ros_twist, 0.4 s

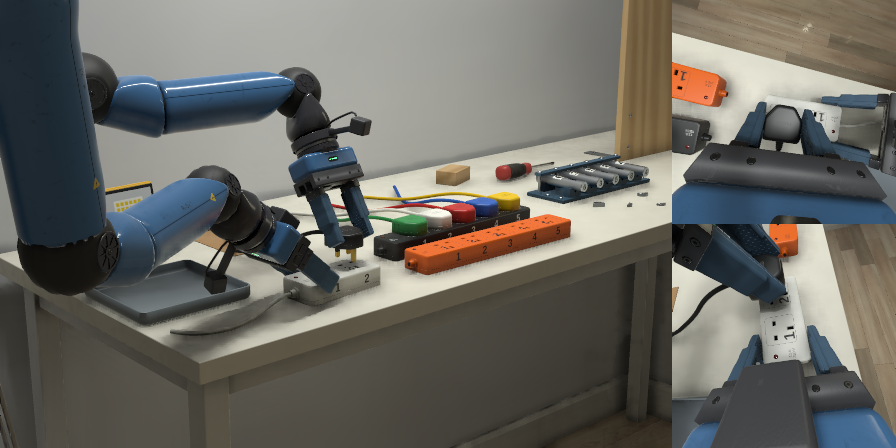R 568 -20 34, 75 5 -65, 6 -100 0, 65. L 647 -11 78, 3 -50 -86, -100 -6 0, 49. Camera -362 -1201 520, 61 74 -26, 77 -64 -1

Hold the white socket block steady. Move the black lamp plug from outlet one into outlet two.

right_twist: {linear: {x: 0.000, y: 0.000, z: 0.000}, angular: {x: 0.00, y: 0.00, z: 0.00}}
right_gripper: {position: 0.055}
left_twist: {linear: {x: 0.003, y: -0.010, z: -0.023}, angular: {x: 0.00, y: 0.00, z: 0.00}}
left_gripper: {position: 0.039}
